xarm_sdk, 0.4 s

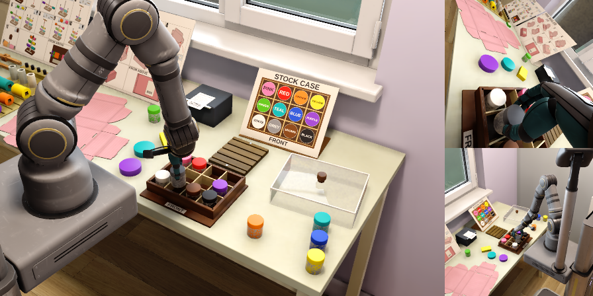R 377 -17 86, 0 -1 -100, 70 71 0, 33, tips 13 16 104, 17 61 105, 3 61 105. Base. Camera -359 -742 894, 64 50 -58, 63 -78 2
arm.set_servo_cartesian([377.1, -17.3, 85.6, -179.9, 0.3, 135.3])
arm.set_gripper_position(346)
arm.move_thumb(12.8, 15.8, 104.3)
arm.move_index(17.4, 61.0, 105.5)
arm.move_middle(3.4, 61.5, 104.9)
base.move(0.0, 0.0, 0.0)

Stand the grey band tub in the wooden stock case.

arm.set_servo_cartesian([376.2, -19.0, 64.9, -179.7, -2.2, 135.3])
arm.set_gripper_position(193)
arm.move_thumb(13.7, 28.2, 102.3)
arm.move_index(16.9, 52.3, 103.9)
arm.move_middle(3.7, 57.0, 103.8)
base.move(-0.1, 0.0, 0.0)
